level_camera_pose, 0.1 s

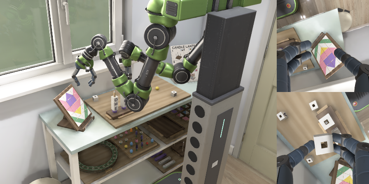R -40 819 1643, 8 99 9, 17 8 -98, 26, tips 0 -22 144, 12 22 146, -12 21 146. L -257 715 1342, -7 100 2, -96 -6 -27, 43, tips 0 30 146, 12 -30 146, -12 -29 146. Base. Camera 1075, 2 49 87, 100 -3 0
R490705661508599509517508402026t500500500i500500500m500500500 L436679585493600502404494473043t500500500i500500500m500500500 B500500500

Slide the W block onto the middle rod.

R485702653527596502549488414011t500519493i500484495m500484495 Lm500501500
